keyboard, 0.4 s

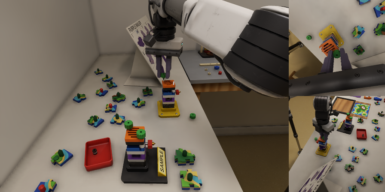R 54 247 556, -1 100 0, -93 -1 36, 18. Base. Camera 386, -3 51 86, 100 5 0

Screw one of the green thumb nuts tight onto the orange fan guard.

> f9 x18
